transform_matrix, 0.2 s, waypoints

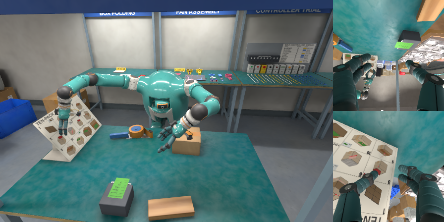R 651 -429 201, 14 -21 -97, 83 55 0, 45, tips 0 -32 146, 12 30 147, -12 30 146. L 696 174 254, 17 -69 -71, 97 23 1, 77, tips 0 47 146, 12 -47 147, -12 -47 147. Base. Camera 1317 370 765, -86 -23 -46, -26 97 -1
right matrix: -0.533 0.835 0.136 0.651 0.808 0.550 -0.211 -0.429 -0.252 -0.003 -0.968 0.201; gripper: 0.045; thumb: 0.000 -0.032 0.146; index: 0.012 0.030 0.147; middle: -0.012 0.030 0.146
left matrix: -0.159 0.973 0.170 0.696 0.688 0.232 -0.688 0.174 -0.708 0.008 -0.706 0.254; gripper: 0.077; thumb: 0.000 0.047 0.146; index: 0.012 -0.047 0.147; middle: -0.012 -0.047 0.147
base: 0.000 0.000 0.000

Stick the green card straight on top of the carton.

right matrix: -0.533 0.835 0.137 0.650 0.807 0.550 -0.213 -0.428 -0.253 -0.002 -0.967 0.202
left matrix: -0.158 0.973 0.170 0.695 0.687 0.232 -0.689 0.175 -0.709 0.008 -0.705 0.254; index: 0.012 -0.046 0.147
base: 0.005 -0.008 0.004
